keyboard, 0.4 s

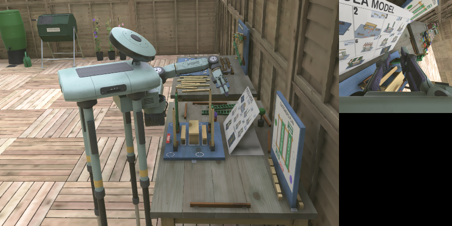R 304 693 1913, 20 52 -83, -42 -72 -55, 26. Base. Camera 962, -2 39 92, 100 4 0

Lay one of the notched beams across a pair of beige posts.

> d1 f13 s1 i1 j1
